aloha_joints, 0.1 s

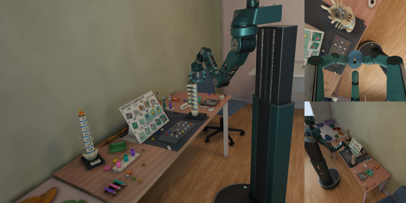R joints 87 36 101 23 -102 156, 149 -486 344, 1 0 -100, -64 77 0, 42, tips 0 -28 137, 24 14 137, -27 16 141. Torso joints 768. Base. Camera 809 1136 841, -16 -93 -33, -97 21 -12
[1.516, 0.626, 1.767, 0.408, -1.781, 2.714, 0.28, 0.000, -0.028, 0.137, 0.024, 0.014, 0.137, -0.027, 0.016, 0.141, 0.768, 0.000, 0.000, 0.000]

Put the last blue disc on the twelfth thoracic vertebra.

[1.516, 0.626, 1.767, 0.409, -1.781, 2.714, 0.18, 0.000, -0.022, 0.134, 0.015, 0.009, 0.132, -0.027, 0.016, 0.141, 0.768, 0.000, 0.000, -0.001]
